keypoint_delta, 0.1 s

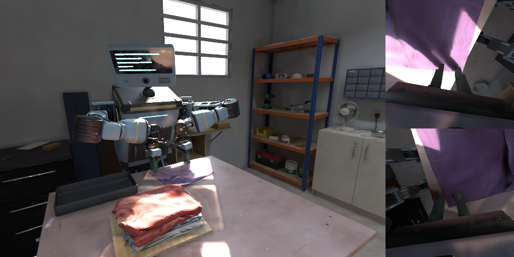R -211 434 965, 1 100 0, 56 0 -83, 27. L -43 435 1081, 14 99 10, -56 0 83, 27. Base. Camera 1330, 0 22 98, 100 2 0

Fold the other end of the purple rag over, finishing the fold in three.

R498499500498499500500499501 L492499500502499509509499503 B500500500
